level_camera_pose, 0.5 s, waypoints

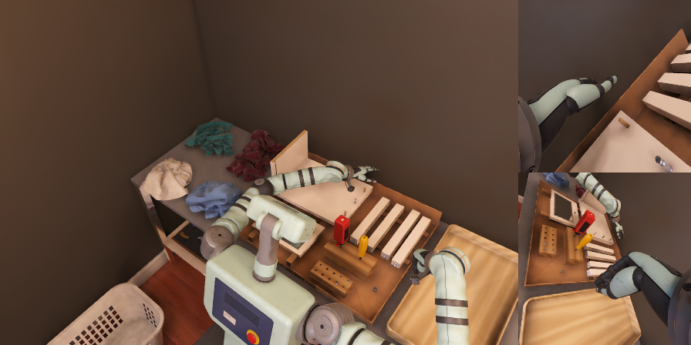R 365 1073 660, 0 100 0, -8 0 100, 0, tips 10 35 104, 17 41 105, 4 42 105. L 325 1243 1199, 32 94 11, -77 33 -54, 34, tips 60 -65 80, 22 -111 91, 3 -111 101. Base. Camera 1373, -6 69 72, 100 9 0
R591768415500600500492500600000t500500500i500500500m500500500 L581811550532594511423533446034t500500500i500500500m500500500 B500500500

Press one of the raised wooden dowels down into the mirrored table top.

Rt500502499i501498500m500498499 L581811550532594511423533446000t482499494i492545516m500548496
